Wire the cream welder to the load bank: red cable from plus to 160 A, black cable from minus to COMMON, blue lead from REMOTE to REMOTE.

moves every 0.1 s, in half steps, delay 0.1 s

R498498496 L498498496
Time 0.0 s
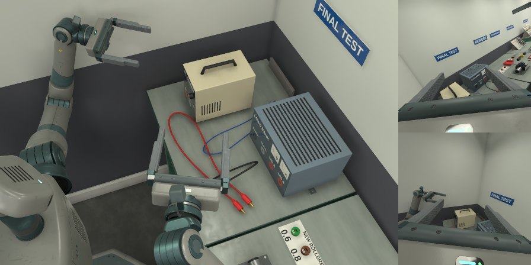C554 R498664374510507599599506490128e530728280 L457702489597507477476520405128e363776490

B499500496
B497499485
B494499470
B491499455
B489499443
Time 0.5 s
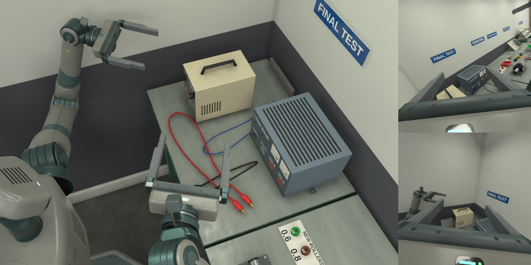C554 R499664367516507599598506484128e527728273 L464703484596507471471520406128e368776490

L497496497 B487498434
B485498428
B485498425
B485498425
B486498430
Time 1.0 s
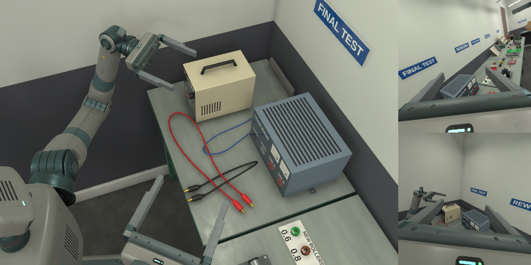C554 R496664335540507592591506460128e502728239 L493702457585507448448520417128e400776487

B487498438
B490499449
B493499461
B496499476
hold
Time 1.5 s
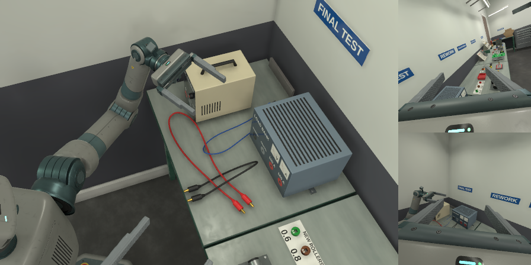C554 R490664313556507582582506443128e474728215 L509702433574507433433520428128e426776479

hold
hold
R496498499
hold
hold
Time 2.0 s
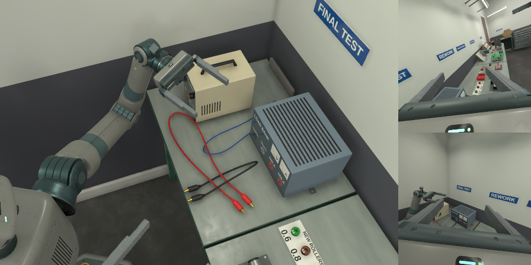C554 R490664312557507582582506443128e472728213 L510702432574507433433520429128e428776478

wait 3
L498500496
L501502490503502500500
L505506486506504500500
L508508480507506501500e515496498
L510510474508508500500e521496495
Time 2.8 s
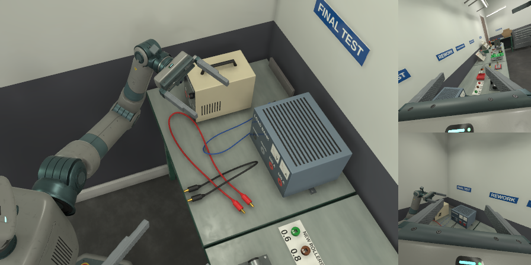C554 R490664312557507582582506443128e472728213 L511703431573508432432521429128e428775478

L513514468510510501500e527494495
L515518463511512500500e527494495
L517522458514514499500e525492496
L516526453517516499500e531492493
L519528447520518499500e532488494
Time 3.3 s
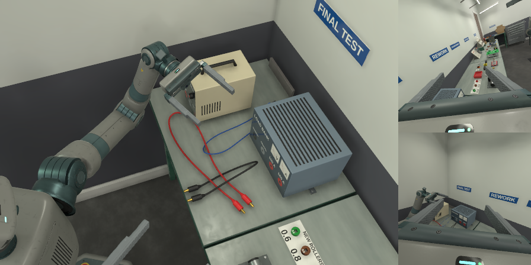C554 R490664312557507582582506443128e472728213 L514706425568513428428525436128e432774477

L519532441521520498500e536486493
L519534438524522498500e539484493
L518538435524524498500e545482490
L515540433527526497500e548480489
L515542430527528497500e548478489
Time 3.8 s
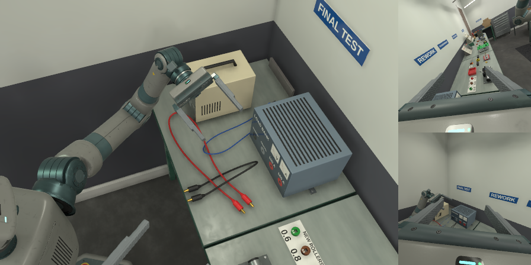C554 R490664312557507582582506443128e472728213 L518713414558523422420534451128e440772476

L513544430530528497500e548474489
L510546430531530496500e545474490
L507548430532532494500e545470490
L504552433532532494500e546466488
L501552436534534496500e546464488
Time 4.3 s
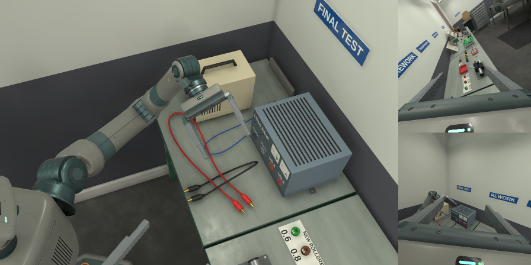C554 R490664312557507582582506443128e472728213 L521722401543538418413544475128e449767474

L497556441535534494500e546460488
L496556445535536494500e543460488
L494558451535536494500e539460490
L491558457535538494500e539456490
L489558465534538496500e536454490
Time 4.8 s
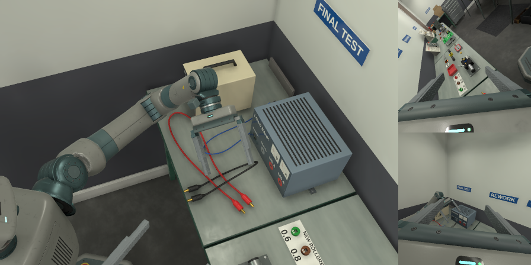C554 R490664312557507582582506443128e472728213 L522734389525556421413549507128e457759472

L487558472534538496500e532456492
L485558481535536497500e529456492
L484558488534536499500e529452492
L483556495534536499500e525454493
L482554502533536500500e522454493
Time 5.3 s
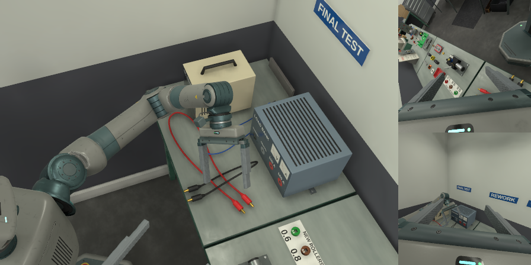C554 R490664312557507582582506443128e472728213 L520746384507573432420545540128e463750470

L482550511530536500500e518456495
L481548518528534502500e520452493
L481544523527532503500e514456497
L480542528526530505500e511458497
L482538532526530505500e513458495
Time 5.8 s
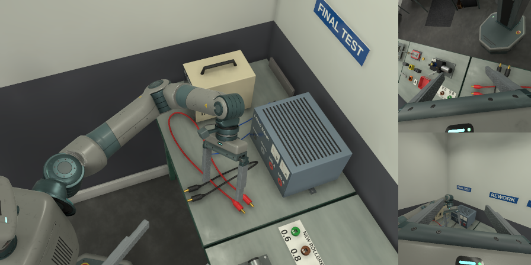C554 R490664312557507582582506443128e472728213 L516757386492586449433533567128e467741470

L479536535524528506500e507456498
L479532538522526506500e508460497
L479526541520524508500e504464498
L481524542517522508500e503468500
L481520542517522508500e503470500
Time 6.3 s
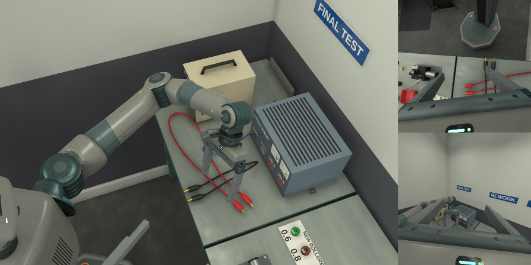C554 R490664312557507582582506443128e472728213 L513764394479592467448518583128e468731470

L482518540516520506500
Re501504499 L482516538514518508500e501474499
Re501504499 L483514536512514508500e500474500
L485510535510512507500e496474502
L484508532509512505500e496480502
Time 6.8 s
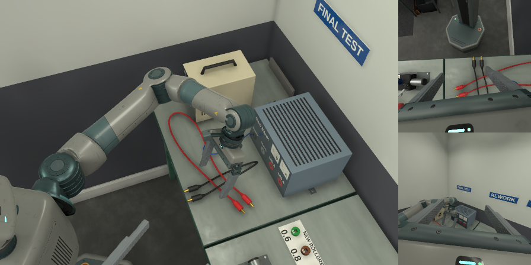C554 R490664312557507582582506443128e472728213 L510768401471593478457508590128e467727470

L486506528509510505500e501486499
L488504522506508505500e503486497
L489502517506506505500e501486499
L491504513504506504500
L493500510
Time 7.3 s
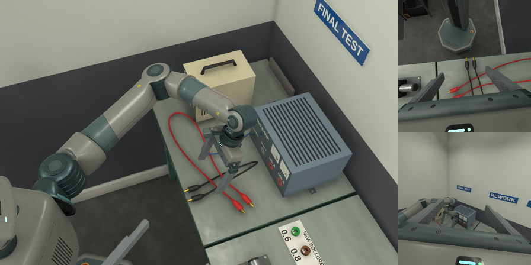C554 R490664312557507582582506443128e472728213 L507770407466593485463501593128e466723471

hold
hold
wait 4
L497496497
L496496496
hold
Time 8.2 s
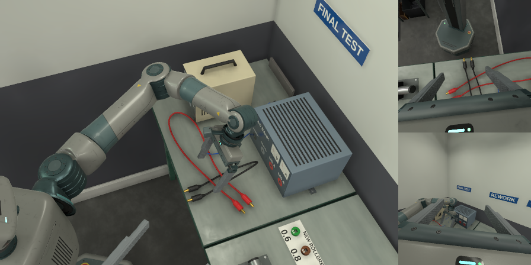C554 R490664312557507582582506443128e472728213 L507770408465593487465500594128e466723471

hold
hold
L496504499500500500493
L494516497500500500473
L490538496
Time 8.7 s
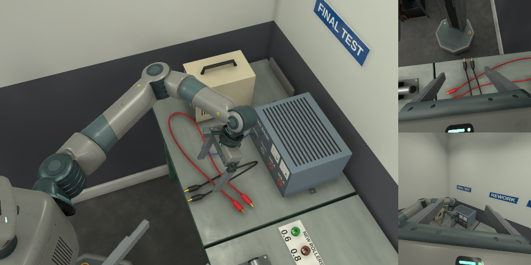C554 R490664312557507582582506443128e472728213 L507770408465593487465500594108e466723471

L486560495500500500474
L483580495
L483592495501500499480
L483594495e495528506
L484588494501500499493e499520501
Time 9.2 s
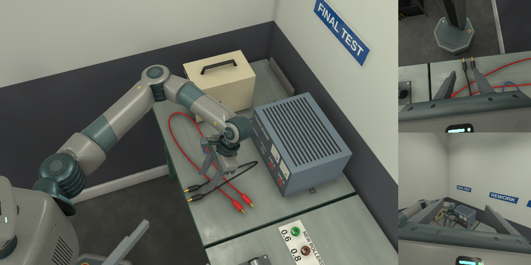C554 R490664312557507582582506443128e472728213 L504786407465593487465500594055e464728472

L488568495e500514500
L491546495e501510499
L494524497e501510499
hold
hold
